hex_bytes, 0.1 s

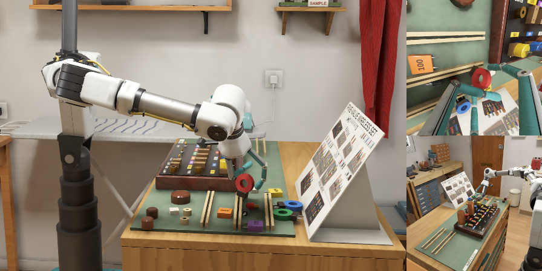R 108 469 1382, 17 86 48, 57 -48 66, 79, tips 0 53 154, 36 21 199, -36 21 199. Base. Camera 527, 0 23 97, 100 -1 0

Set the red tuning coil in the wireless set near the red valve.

8008008008008008008FD8008008007B77D38008497D3800800800800
